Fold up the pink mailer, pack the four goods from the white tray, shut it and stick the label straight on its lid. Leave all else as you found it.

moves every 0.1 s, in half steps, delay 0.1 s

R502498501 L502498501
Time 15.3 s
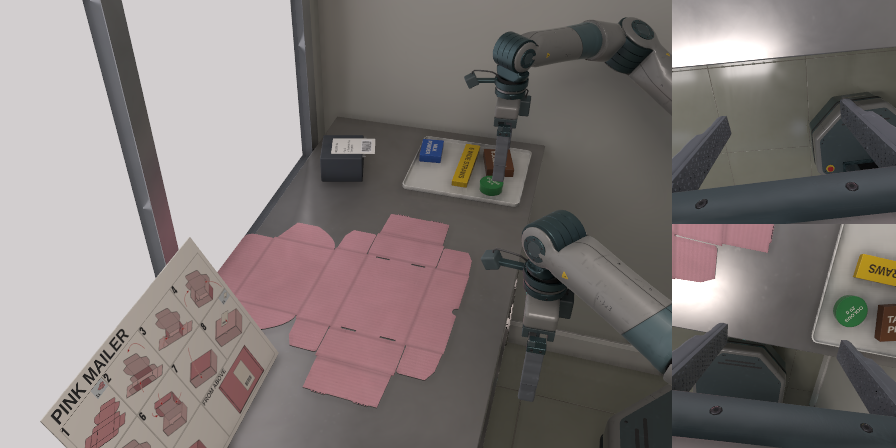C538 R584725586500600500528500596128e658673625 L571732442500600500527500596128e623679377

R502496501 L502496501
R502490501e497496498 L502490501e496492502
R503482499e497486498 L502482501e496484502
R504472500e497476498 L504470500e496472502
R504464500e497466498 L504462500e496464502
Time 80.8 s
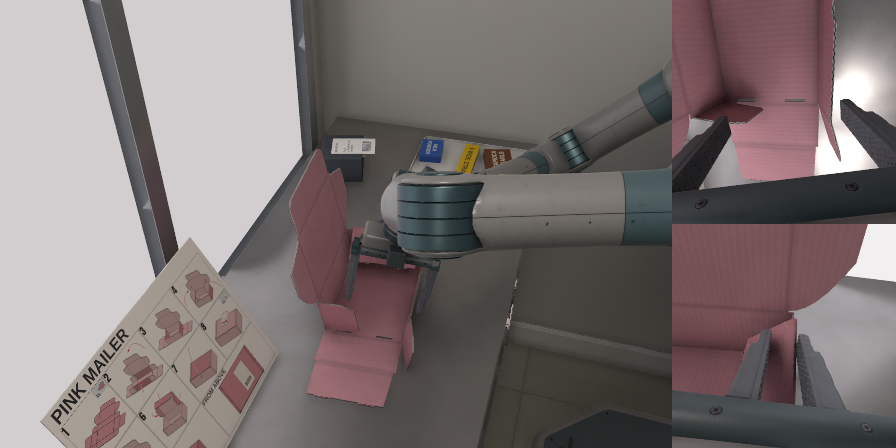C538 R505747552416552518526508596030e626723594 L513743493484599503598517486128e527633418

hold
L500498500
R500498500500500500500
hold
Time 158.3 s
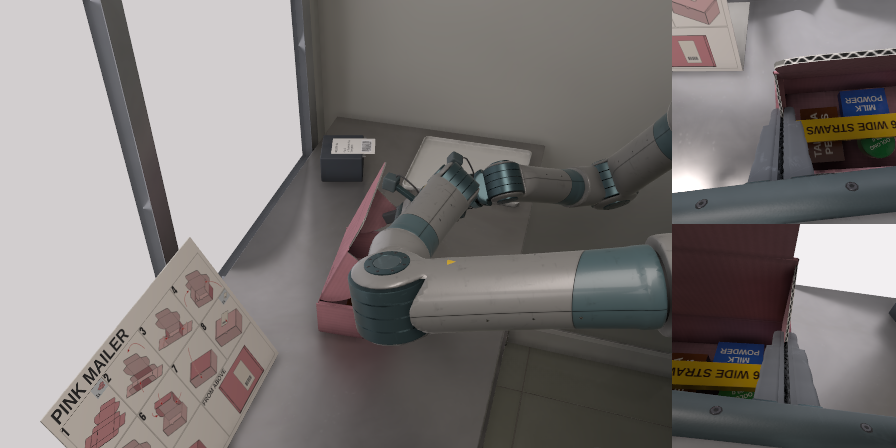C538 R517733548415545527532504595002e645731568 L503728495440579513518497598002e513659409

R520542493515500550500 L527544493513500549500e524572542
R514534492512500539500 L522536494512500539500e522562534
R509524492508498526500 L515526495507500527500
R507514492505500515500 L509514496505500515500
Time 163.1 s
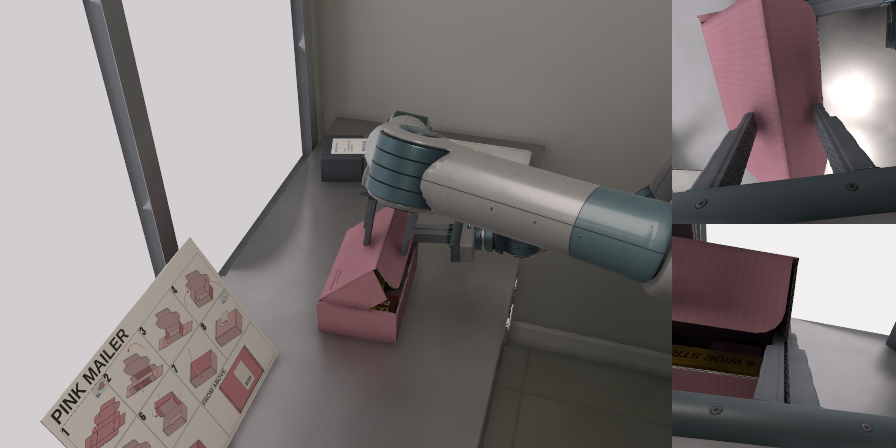C538 R521743548404511524524499597002e667738557 L514730518483598504595518476065e519629438

L477504503513500549500
L478500501512500546490
L477498503512500546487
L483496502510500538490
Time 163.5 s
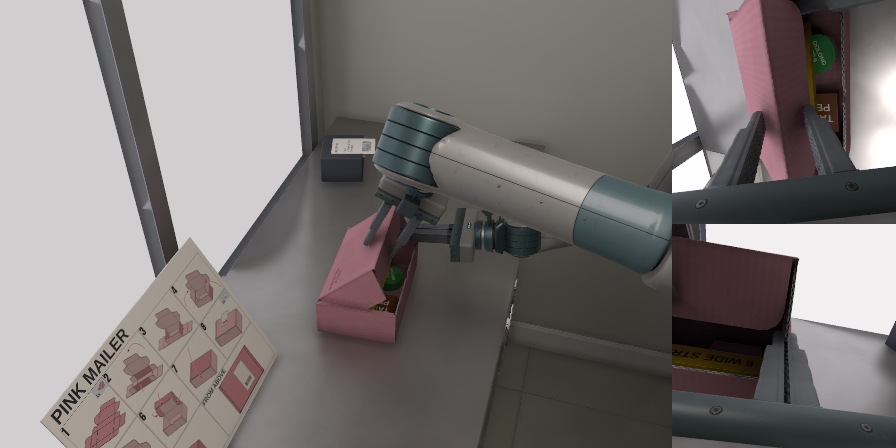C538 R521743548404511525525499597002e667738557 L511730519457590511587544478043e522624442

L487496502507500525482
hold
L500500500501500503497
L501500498
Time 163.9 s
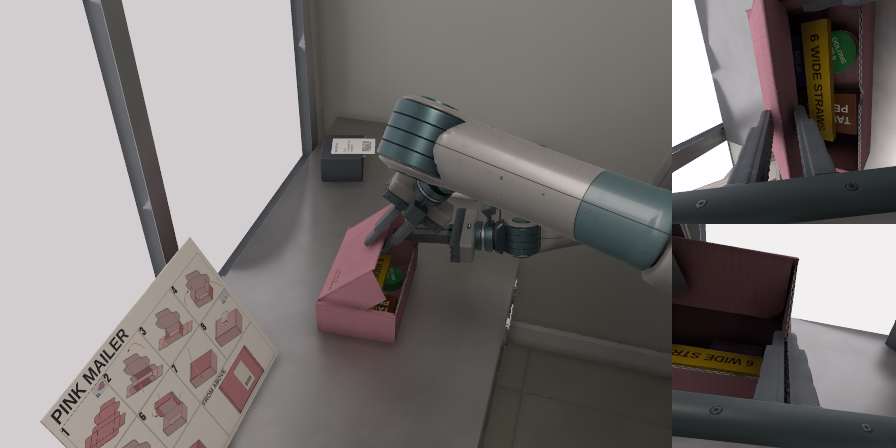C538 R521743548404511525525499597002e667738557 L509730520445582514580557479024e524623445

L501500498
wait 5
R501496498
hold
hold
R501496498499500502522
hold
hold
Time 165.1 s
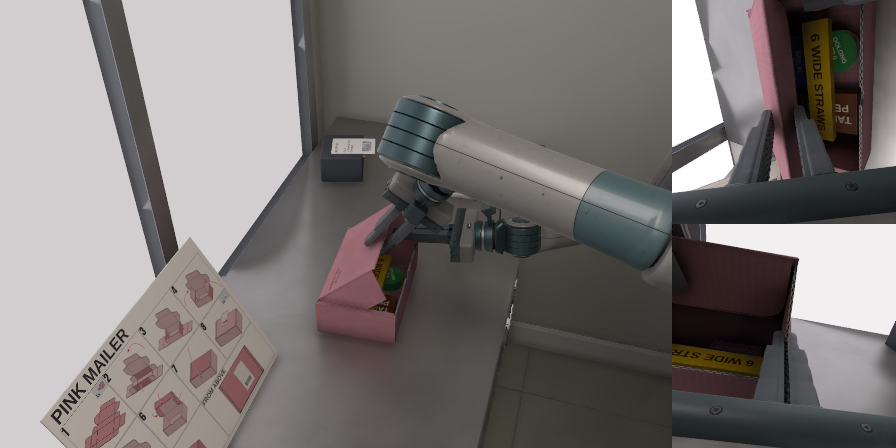C538 R521743548404511525525499597002e667738557 L509730520445582514580557479024e524623446

hold
hold
hold
R517498494
R547498486
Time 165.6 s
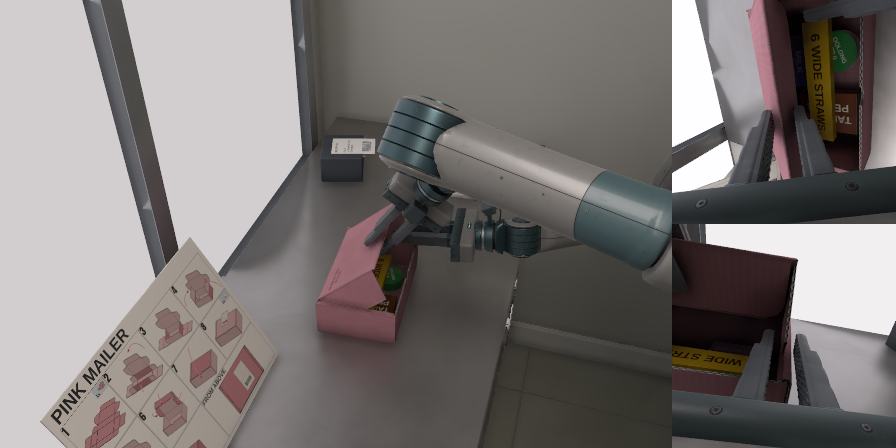C538 R521742548404511525525500597024e667738556 L509730520445582514580557479024e524623446

R577498480
R593498475e586490492
R598490478 L503502499502500501500
R596476491 L504504498501500503500
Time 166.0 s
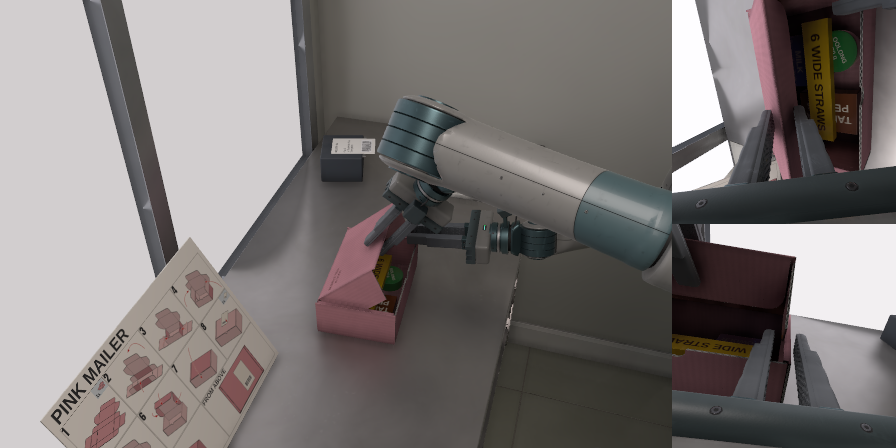C538 R531742545404511525525500597024e676738555 L509730520445582514580557479024e524623446

R592458505 L509510496503500506500
R588442519 L515518495504500514500
R575442523e562452548 L522528494503500518503e506542522
R548458516e539464537 L526536492504500521500e505558524
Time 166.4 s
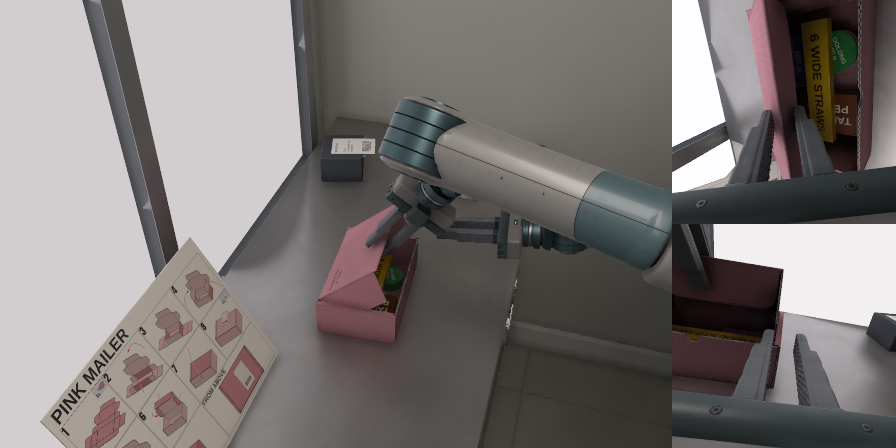C538 R546737545404511525525500597024e691733558 L510731519442580515578560480024e525625447

Re516482521 L528542491506500517504e498576515
L528544491506500513500e496584507
L526540492503500506507e493578496
L523530492500500496500e491552488
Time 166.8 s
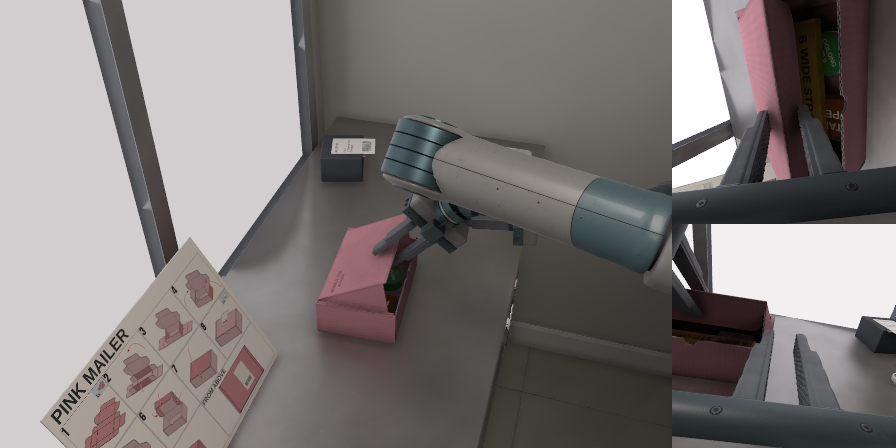C538 R552732548404511524525500597024e696728563 L514737518434573517571568482033e525635450

L518520492494500478506
L521508491485500450500
L524500491481500429506
L529500489481498417500
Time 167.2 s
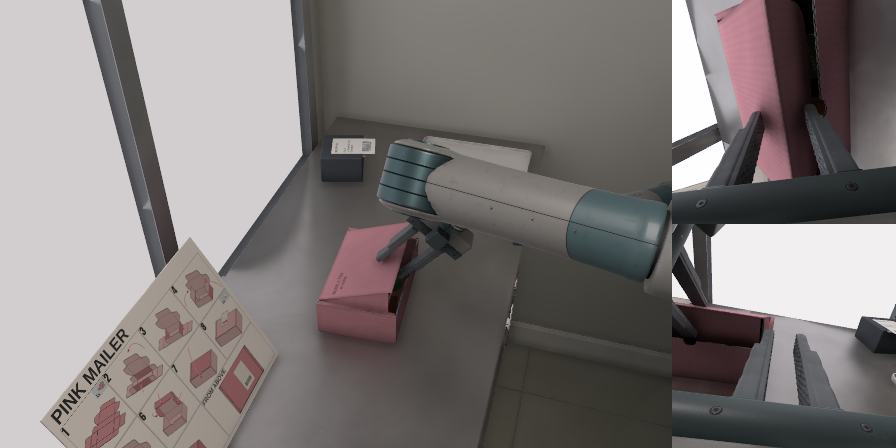C538 R552732548404511525525500597024e696728562 L517741517441579514577561480048e523640447

L533506491483500421512
L528516495488500437500
L520522498491500456508
L513526498494500474500
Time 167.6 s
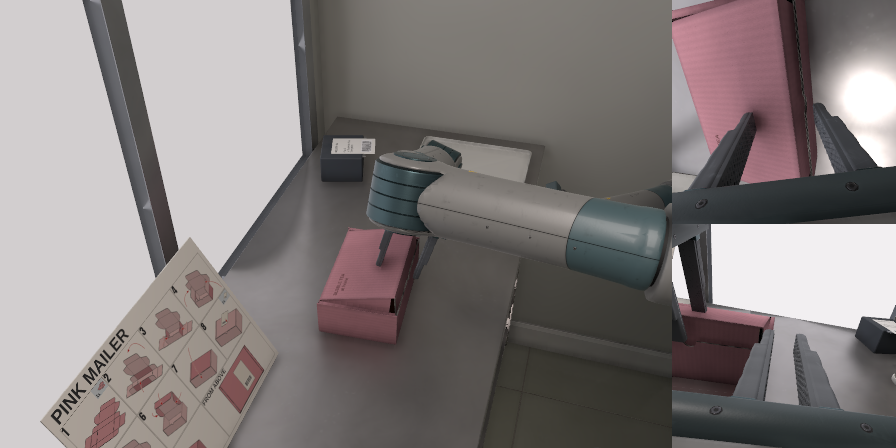C538 R552732548404511525525500597024e696728562 L522743516482598504595518476075e518642437

L508526498
L504524498499500495500
L504522498499500497500
hold
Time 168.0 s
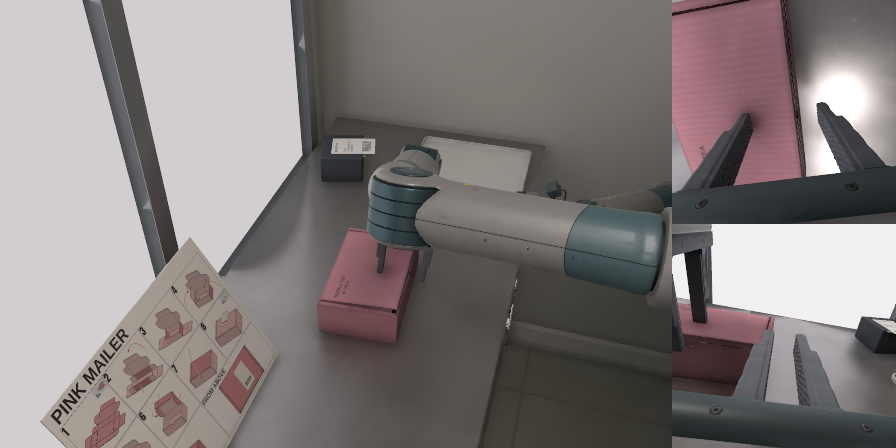C538 R552732548404511525525500597024e696728562 L523746516491600502597510476076e518645437

hold
hold
hold
R513494545528496488506 L498464499e498474499
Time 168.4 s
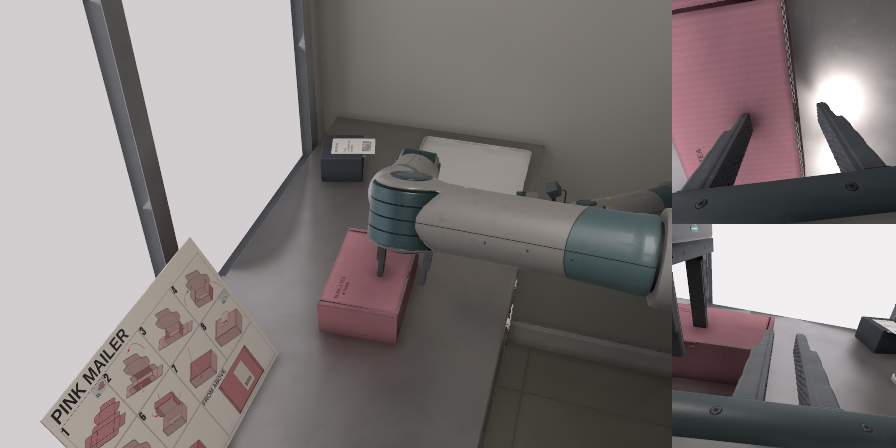C538 R552732548404511525525500597024e696728562 L523748516491600502597509476076e519646437

R526492591555494477500 L489428503503502502460
R535486631577492466500 L459402518507502508460
R538486642584492463500 L432400534512502516460
R532486644584494463500e496344634 L407406545515502522460e503448499
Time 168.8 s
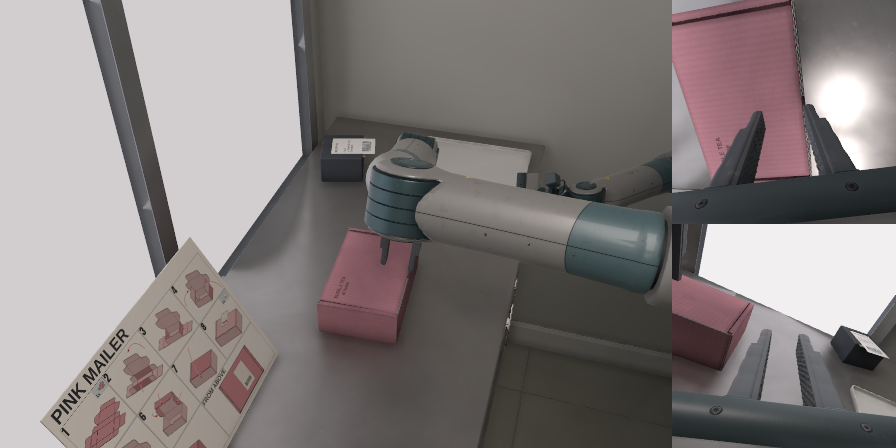C538 R556731562404515525520469593030e697717577 L520738518489599504596512475036e518641436

R521488644580494466500e487352613 L392410551517502526465e503454502
R504492644577494466500e476370590 L385412554519504527500e504460505
R486496644574494469500e469396570 L391416552520504525500e504468505
R467502645568496470500 L422438538514502520500
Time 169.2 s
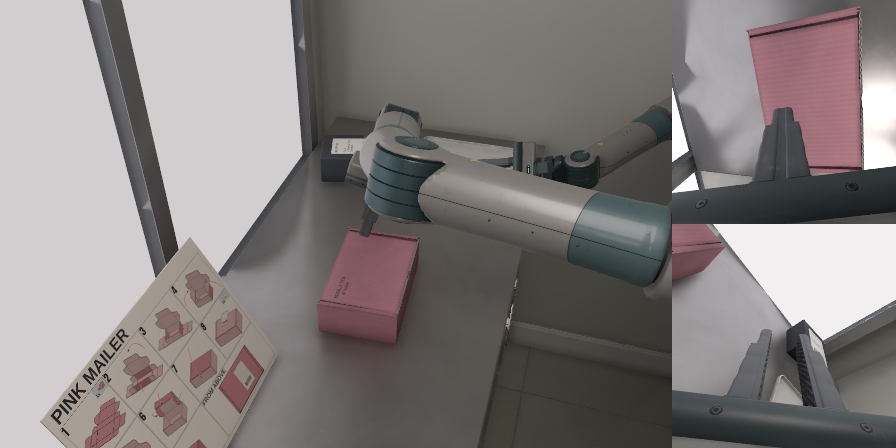C538 R558730586407522530506428570030e696693597 L502723527476596514593527475000e518633436

R448506645562496473500 L458464520
R434510642559496474500
R424510643556496475500
R419512640554496476500
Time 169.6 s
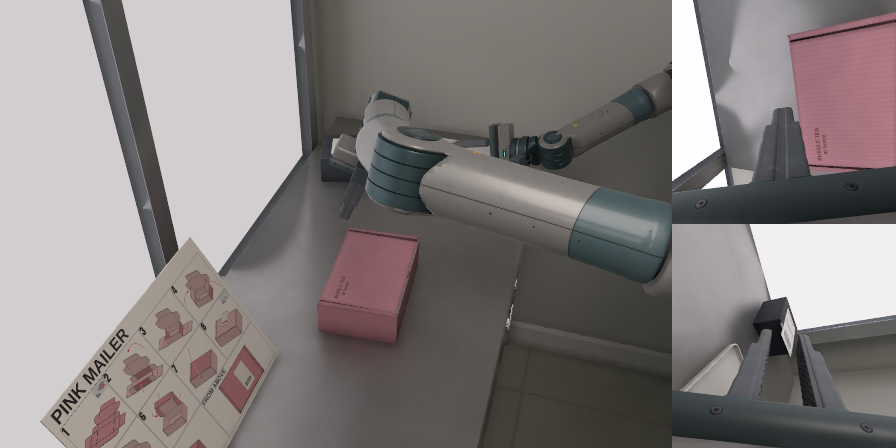C538 R550732610410524535491409540030e689684604 L495718531470594518591534476000e519629437

R415514638553496477500
R416522629547496479500
R414534616542496480500
R408560590530498485500
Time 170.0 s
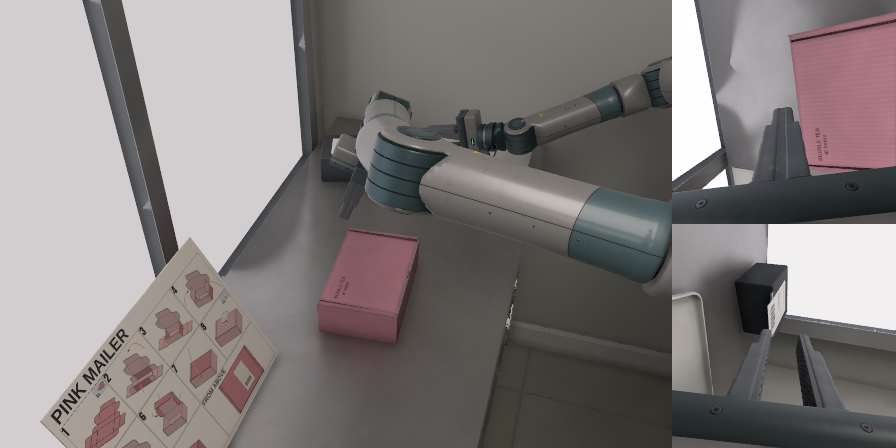C538 R534736635412524541477403509030e673689605 L495717531469593518591534476000e519629437

R407580564518500492500e386584461
R430570533e411572462
R461544512e445544475
Re477518489
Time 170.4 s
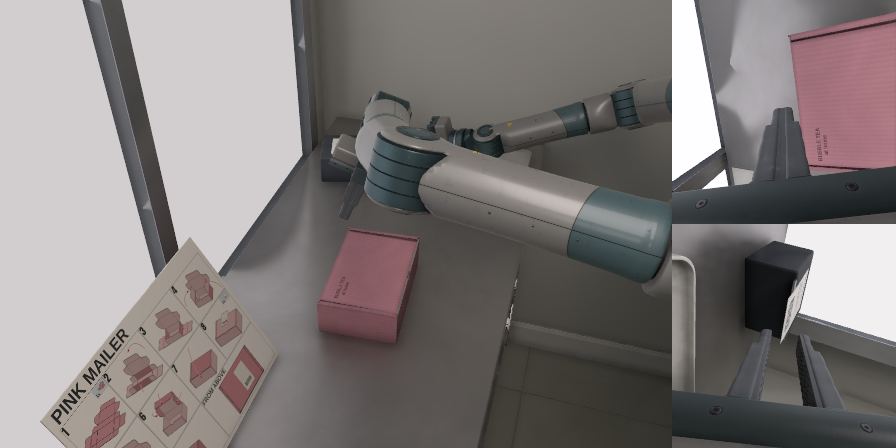C538 R522746645413524542474403501030e659699600 L494718531470593518591534476000e519629436

hold
R503498495
hold
hold
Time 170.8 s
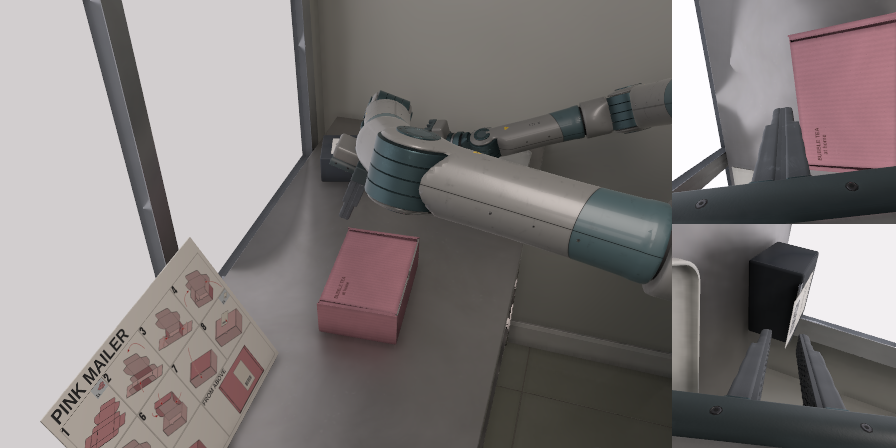C538 R522747644413524542474403501030e659700600 L495717531469593518591534476000e519629436

R481498501
R462500506
R447502508
R446504510
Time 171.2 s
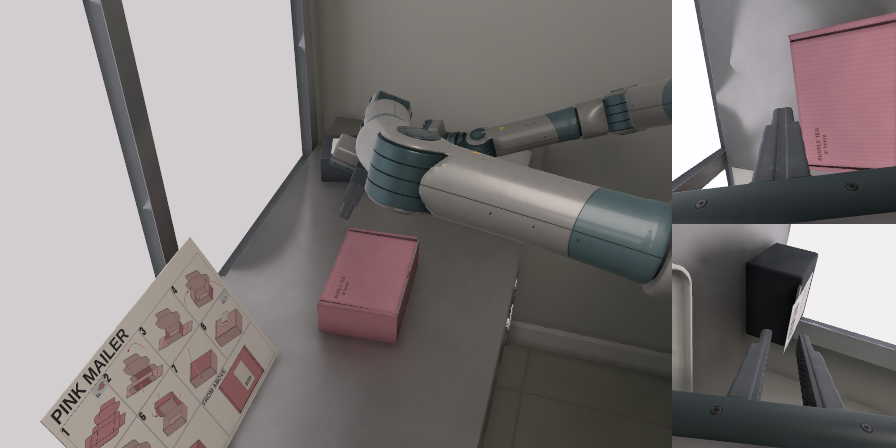C538 R518747645413524542474403501030e656701599 L495717531469593518591534476000e519629436

R462502506
hold
hold
hold
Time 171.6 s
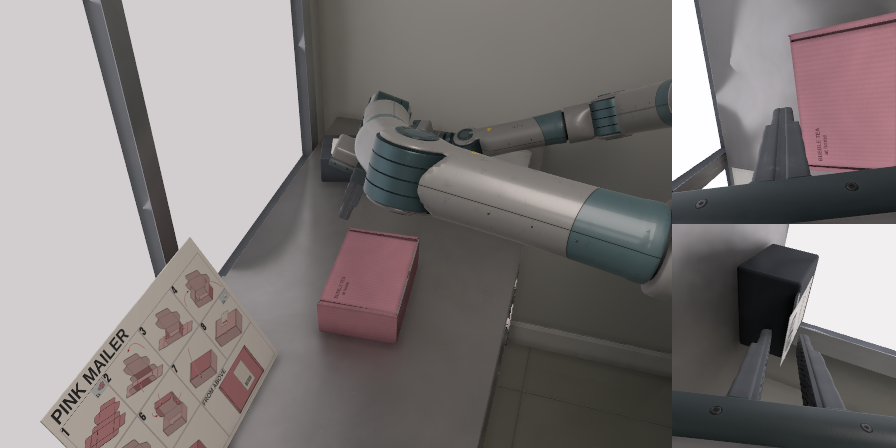C538 R512748646413524542474403501030e649703597 L494718531470593518591534476000e519629436

R499496497500500500470
R499496497
hold
hold
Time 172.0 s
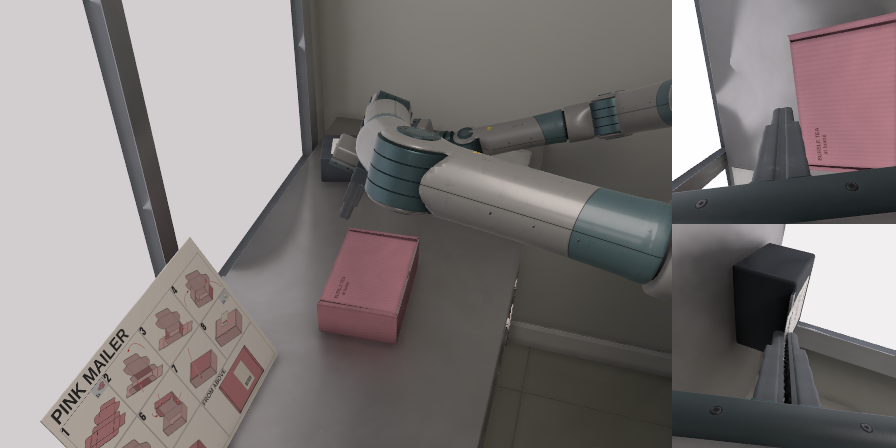C538 R512747646412523542475403501000e649702597 L495717531469593518591534476000e519629437

R502510497
R504502498
R506490497
R511466497
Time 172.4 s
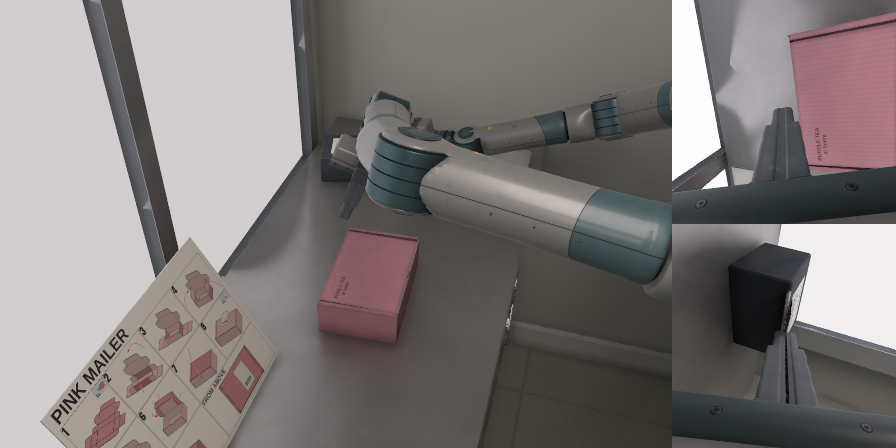C538 R512746646412522542476403501000e649703597 L495718531469593518591534476000e519629437

R516440496
R522420490
R524418479
R515432458500502500500
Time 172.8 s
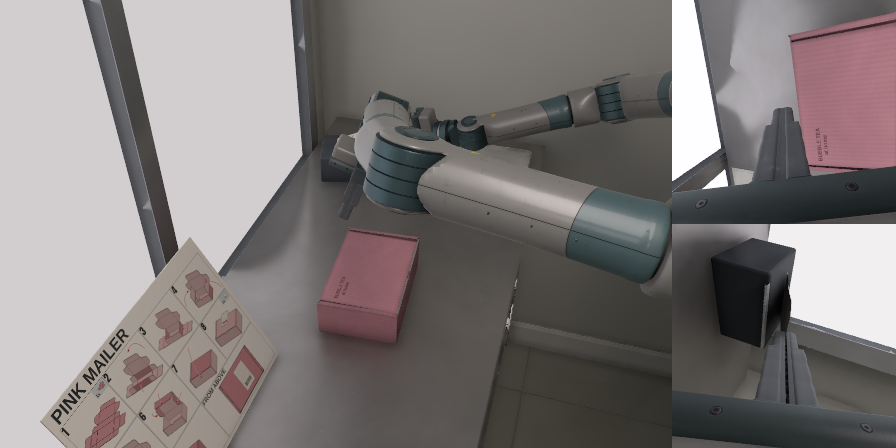C538 R514737646413524543474403501000e652695603 L495717531469593518591534476000e519629436

R510450434
R505470404501504503500
R505484380501506503500
R504494366502506504500
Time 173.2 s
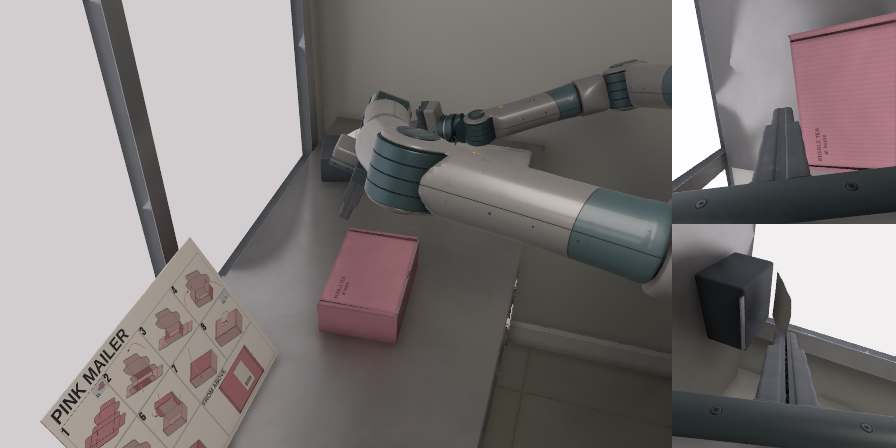C538 R516730635413523544475403502000e656688606 L495718531470594518591534476000e519629436

R504496361501506505500
R504498361501506505500e478550471
R504498361501506505500e471552467
R504500361500506504500
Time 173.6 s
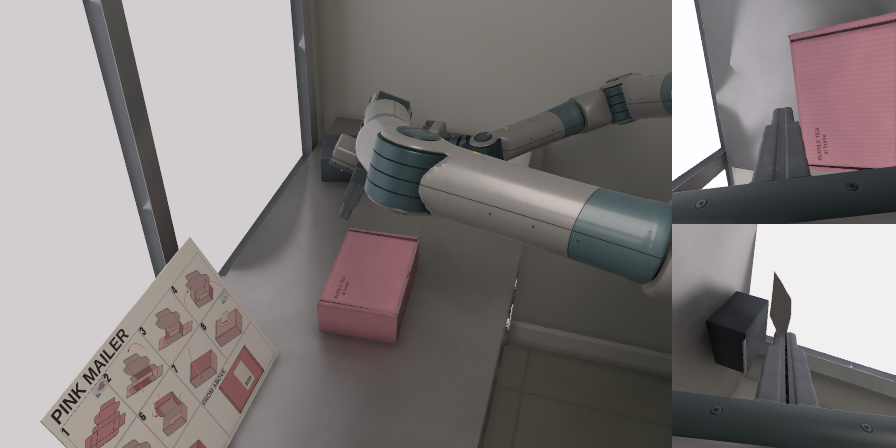C538 R516730613414521547477403502000e655695603 L495717531469593518591534476000e519629436

R503500360500506504500
R504500361500506504500
R503498360501506505500
R504498361502508504500e450572434
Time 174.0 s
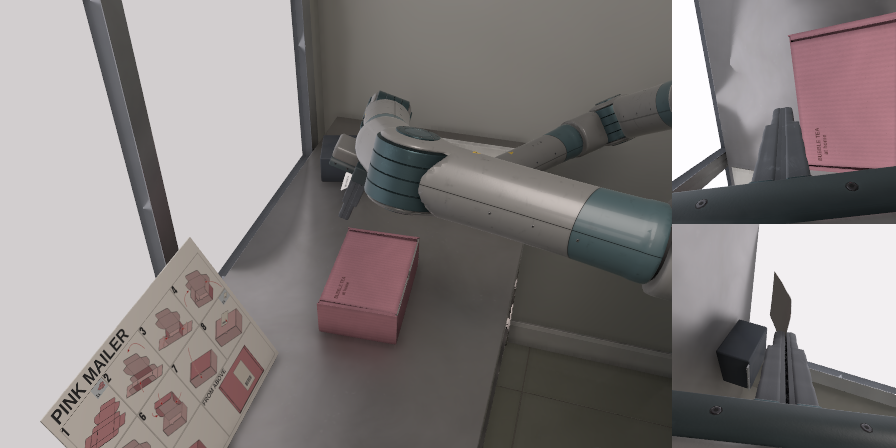C538 R516730590416519550479402503000e649705596 L495718531469593518591534476000e519629437

R503498360502508504500e444570428
R504498361501508505500
R503498360
R504500361500506504500
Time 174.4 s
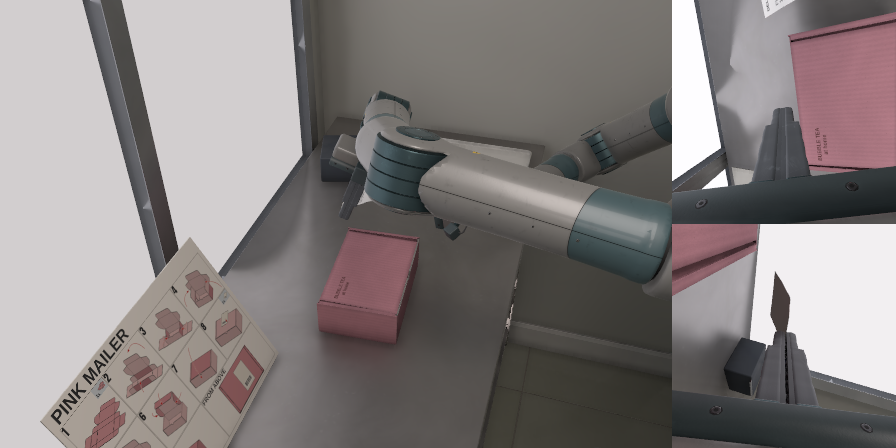C538 R517730568418517554482402503000e641716585 L495718531469593518591534476000e519629437

R504498361500506504500e445564403
R504500361501506503500e445560396
R503498360502506504500e445554392
R504500361502506504500e446550385
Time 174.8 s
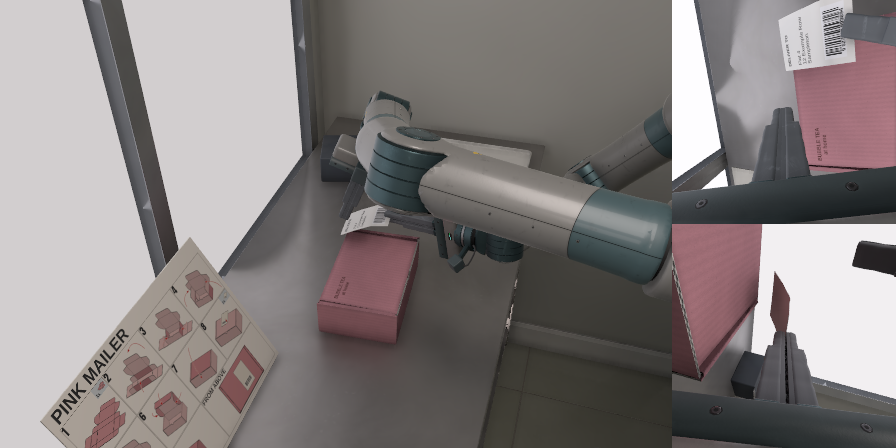C538 R517731543419515557484401503000e631730565 L495718531469593518591534476000e519629437

R505500369501506505500e451542388
R505498404
R503498446
hold
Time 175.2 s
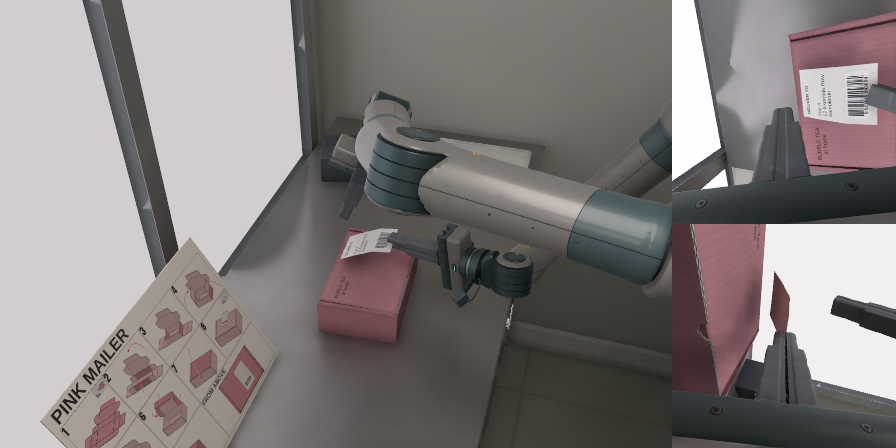C538 R518731526420513559486401503000e625735552 L495717530470593518591534476000e519629437

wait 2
L501498498
hold
R501500498 L502502497
R501512498 L506524497
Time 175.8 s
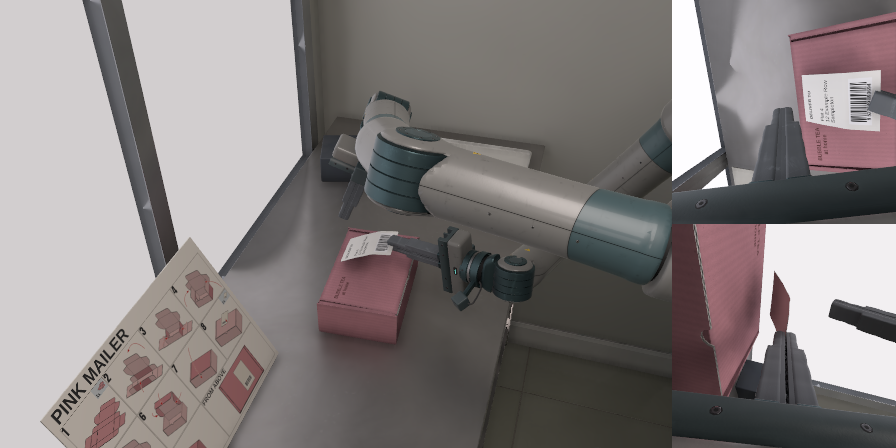C538 R518731525420513559486401503000e625735550 L495718531469593518591534476000e519629437

R500526500 L509550496
R503536499500498500500 L514572496
R503540499 L514580496
R505536499 L512578495e502546508
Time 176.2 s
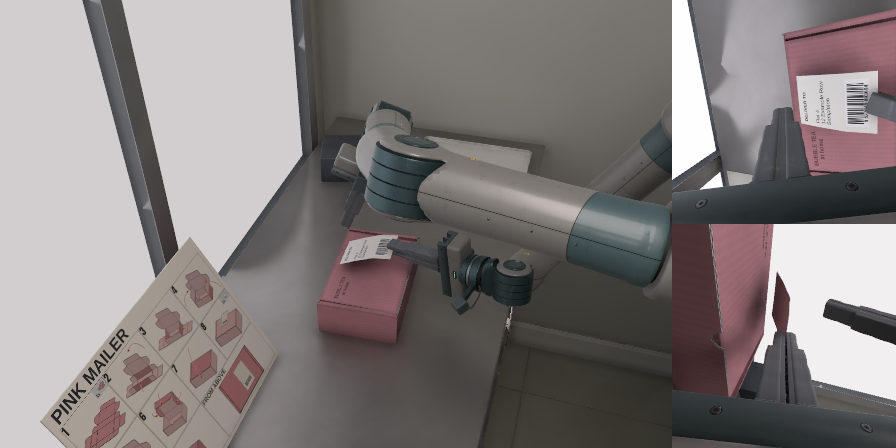C538 R518734525420513559486401503000e626736549 L495724530470594518591534476000e519633437

R508532498499498497500e509502501 L510574494
R509528496e506500501 L508568498
R509524496499500497500 L504562498
R508520498 L503550499
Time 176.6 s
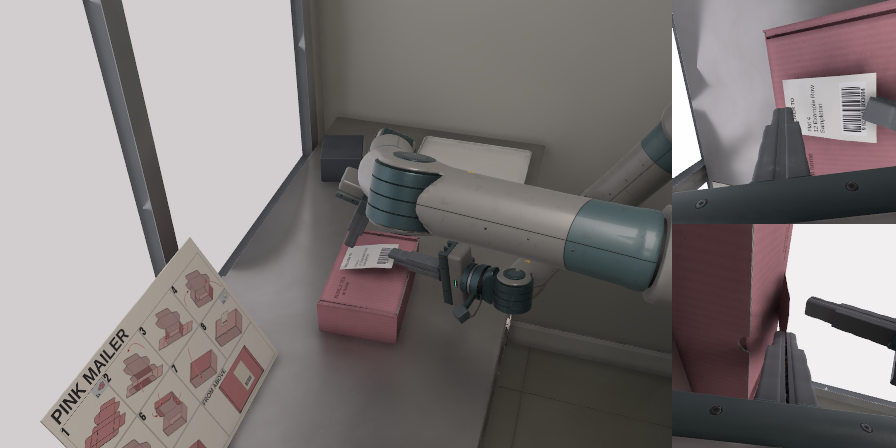C538 R518740525420514558485401503000e628737550 L497737530470594518591534476000e519640439

L502540497
L501530498
R501498498 L502524497
L503516499
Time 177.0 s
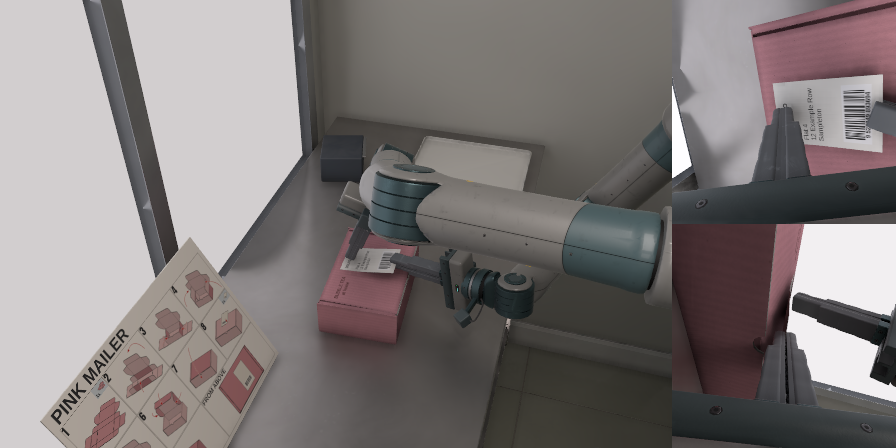C538 R519743525420514558485401503000e629737549 L497744530469593518591534476000e520646440

hold
hold
hold
R501496498500500500513 L501508498
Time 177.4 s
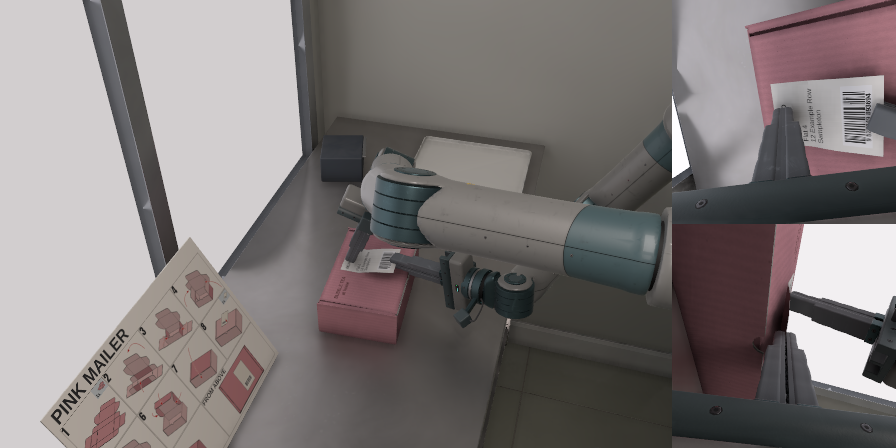C538 R519743525420514558485401503000e629737549 L497746530469593518591535476000e520647440

R501492498
R501490498 L501510498
R505490499
R528490491
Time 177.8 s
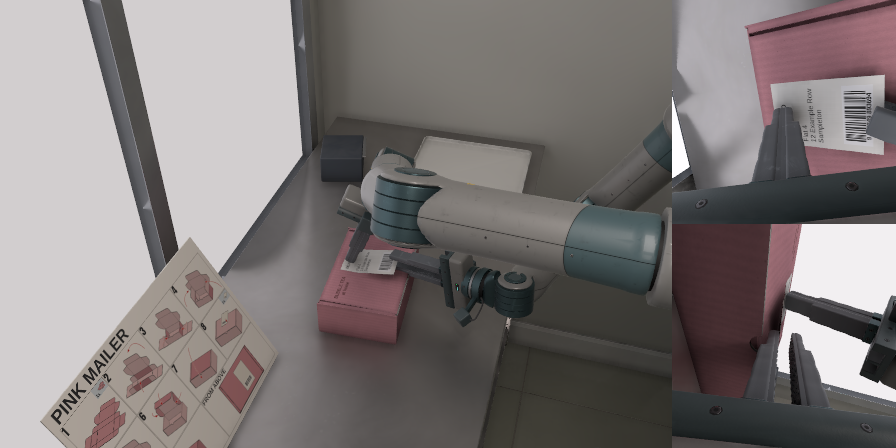C538 R519742525420514558485401503013e629737549 L497746530469593518591535476000e520647441

R557490485500500500517
R579490476
R590494469e549514499
R597490457e548518489
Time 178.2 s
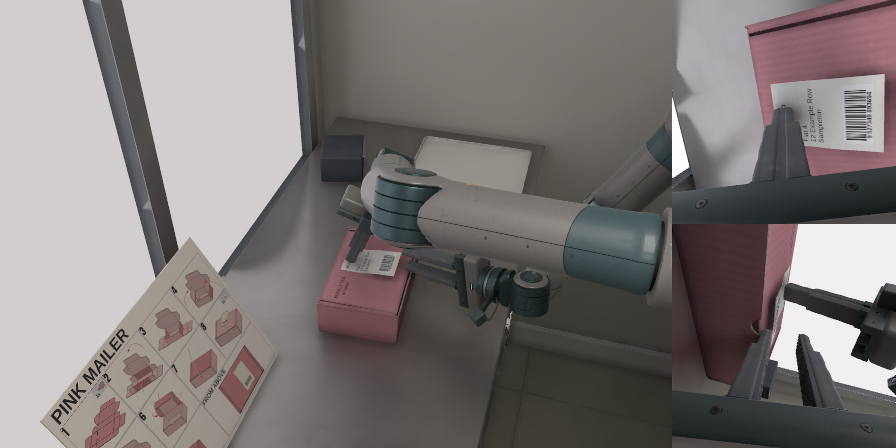C538 R527740523420514558485401503030e633738549 L497746530469593518591535476000e520647441

R602486444e546520476 L501506498
R603480435e563530451 L501492498
R597478433e574534437 L506476497
R571484449 L541472489
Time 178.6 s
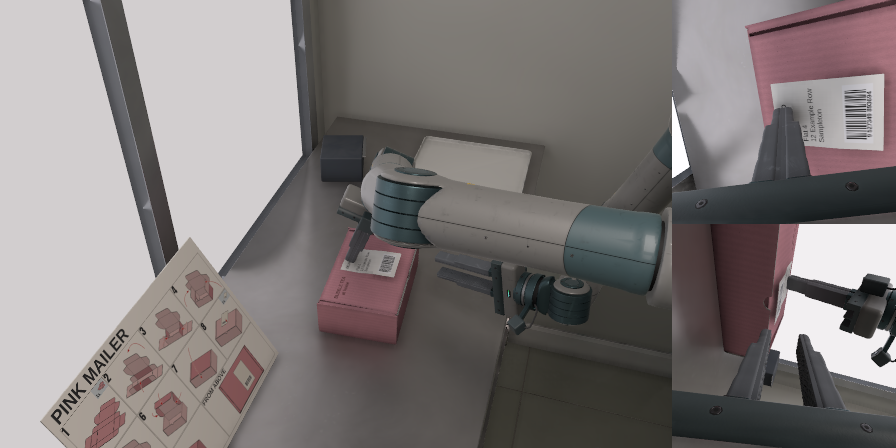C538 R545738513420515558484401504030e645743543 L497745530469594518591534476000e520646440

L577476480
L575496479
L543514486
L512526495
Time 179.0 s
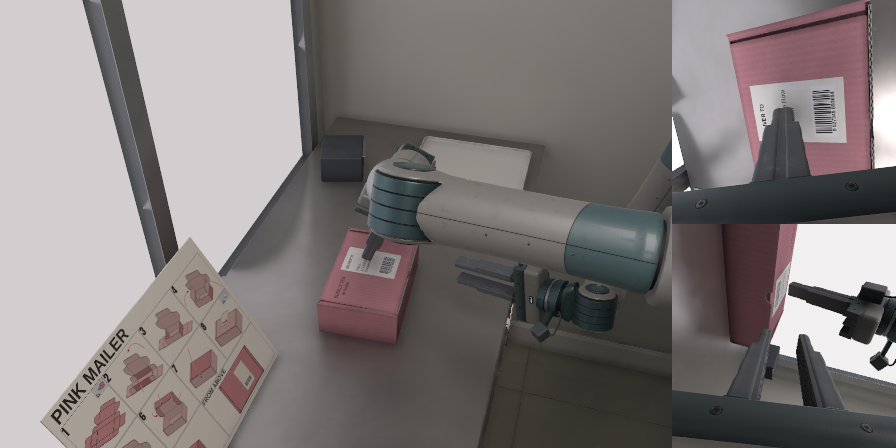C538 R550736509420515558485401504030e649745539 L507743527469593518591535476000e519643439

R500498500 L501528498
L500520500
L501508498
L498490499
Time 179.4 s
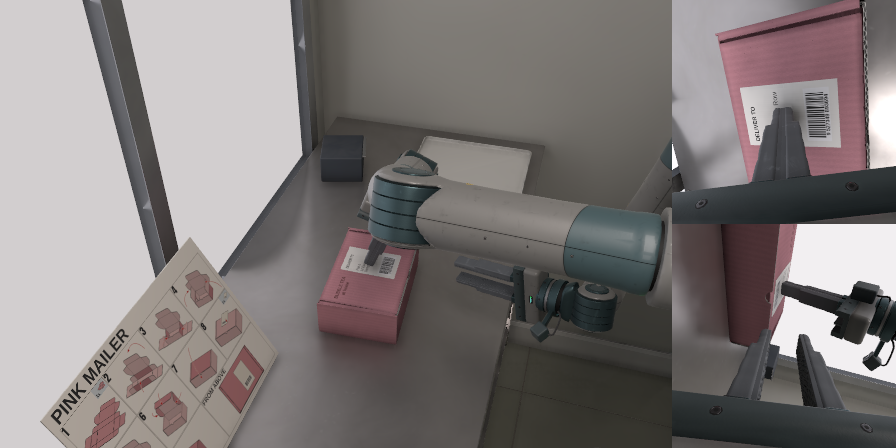C538 R550736509420514558485401503030e649745539 L507746527469593518591535476000e519646439

L504474498e498480499
L539470488e495470493
L575476479e498476496
L575496479e500492500
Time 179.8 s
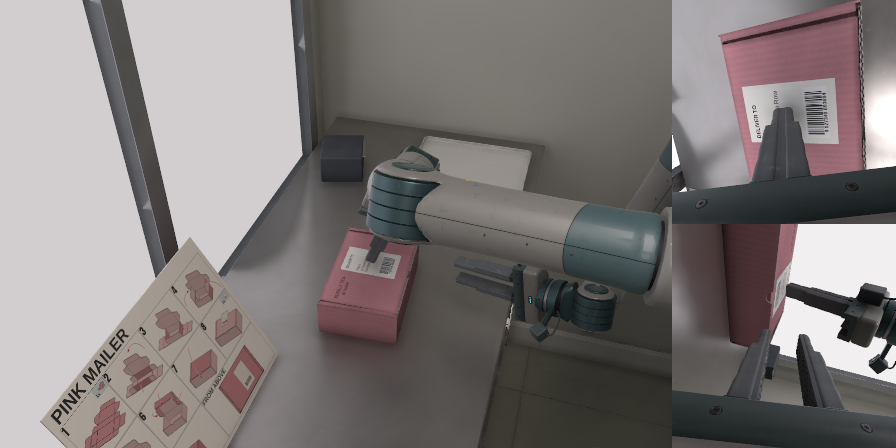C538 R550737510420515558485401504030e649745539 L509743527470593518591534476000e519643439

L546516488e503510506
L514528496
L501530498
L498522499
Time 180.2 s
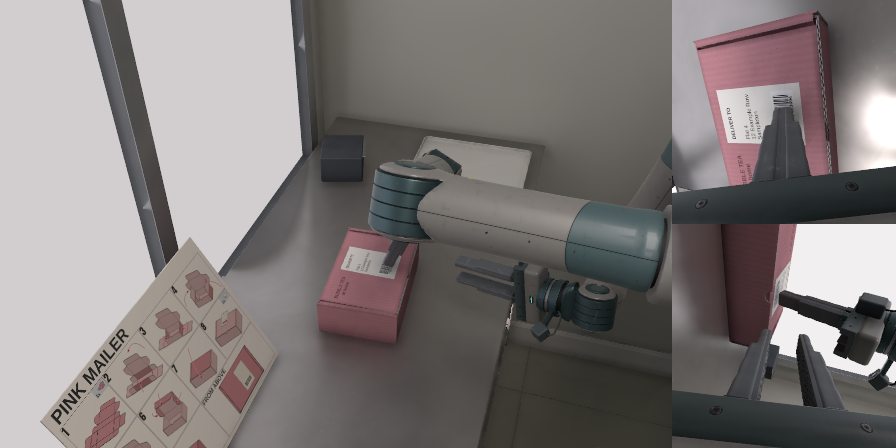C538 R550736509420514558485401504030e649744539 L517745525469593518591534476000e519643439

hold
hold
hold
hold
hold
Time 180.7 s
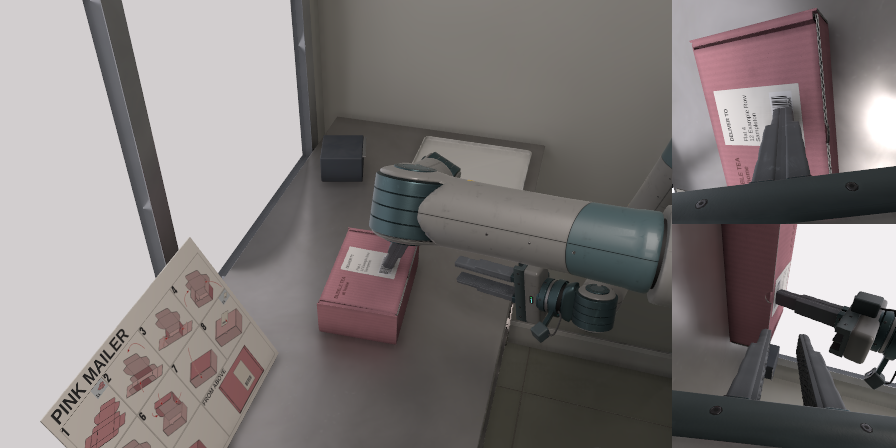C538 R550736509420514558485401503030e649744539 L517746525469593518591535476000e519644439

hold
R500500500
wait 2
L500466496501502498500
L502424489501502498540
L502388462e483420451
L503374430502502501500e479404425
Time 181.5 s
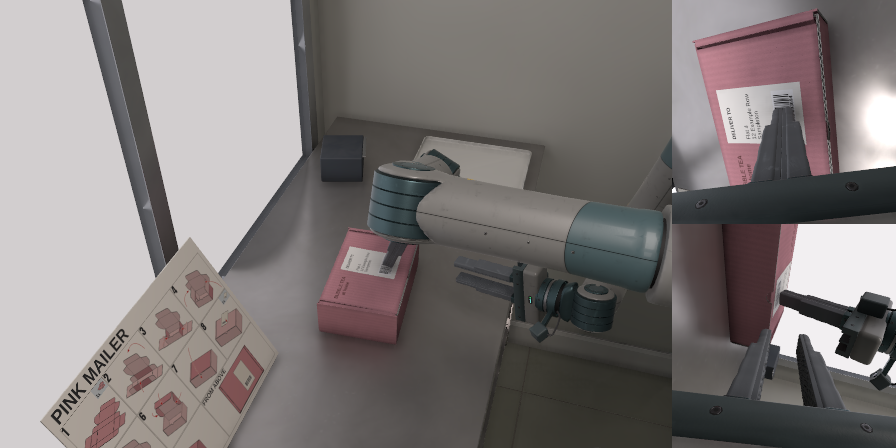C538 R550737510420515558485401504030e649744540 L516743525470594518591534476013e519642438

L503376403e478400402
L505386396
L502418420
L503456455
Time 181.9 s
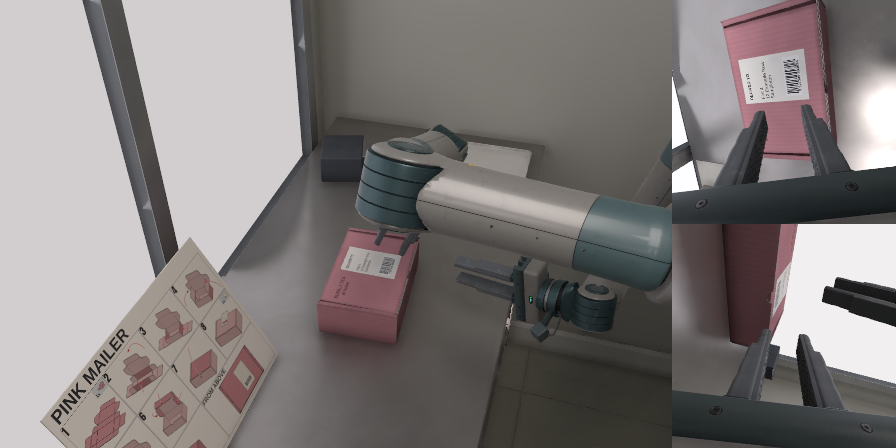C538 R550737509420514558485401503030e649745540 L517723512469593520590535475040e515626424

L503484483
hold
hold
hold
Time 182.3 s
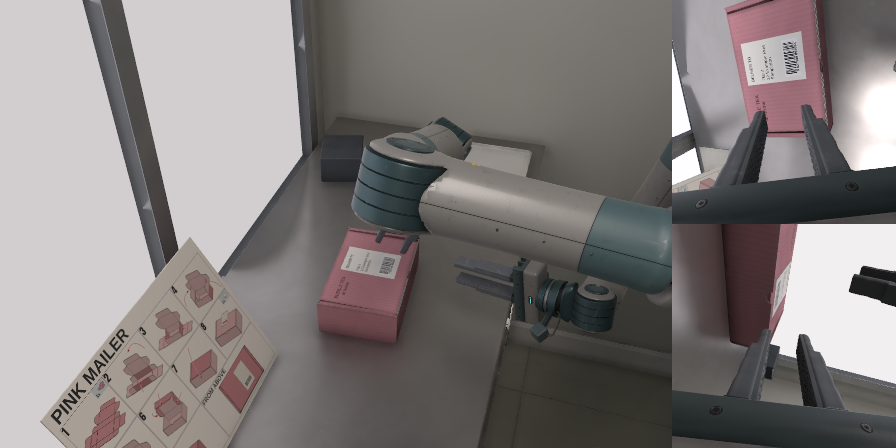C538 R550737509420515558485401504030e649745539 L517717507470593520591535475040e515622418

hold
hold
L502498501
hold
hold
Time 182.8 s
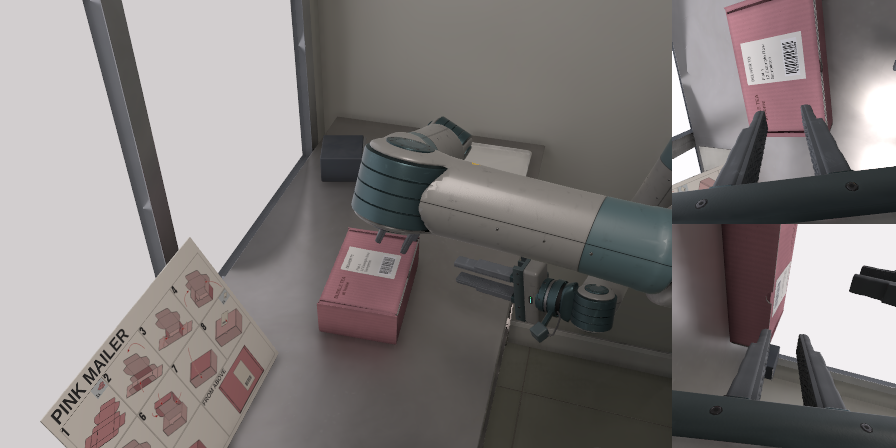C538 R550737509420514558485401503030e649745539 L517717507470593519591534475040e515622419

hold
hold
hold
hold
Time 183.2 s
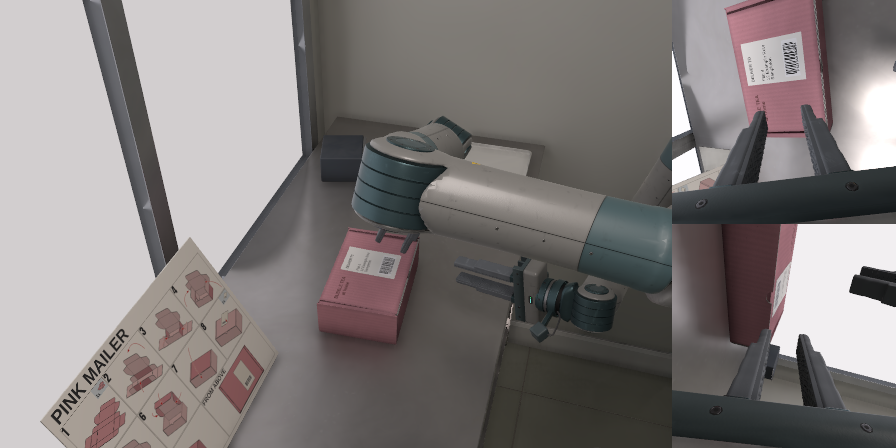C538 R550737509420514558485401504030e649745539 L517717507470593519591534475040e515622419

hold
hold
hold
hold
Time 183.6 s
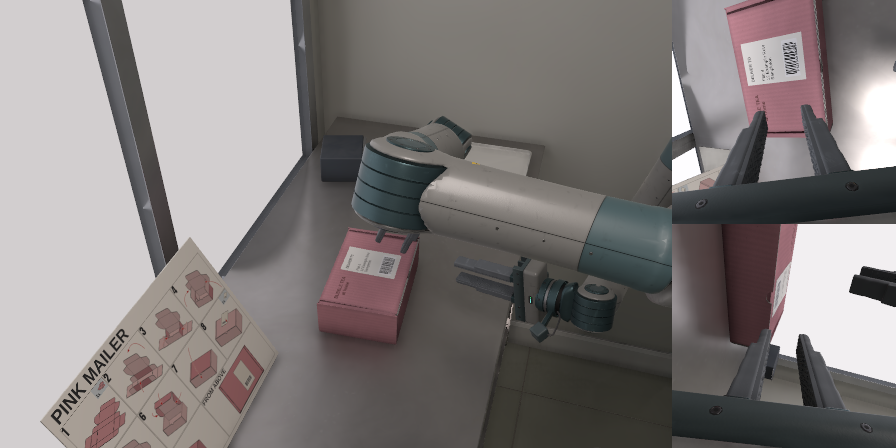C538 R550737509420515558485401504030e649745539 L517717507470593519591534475040e515622419

done
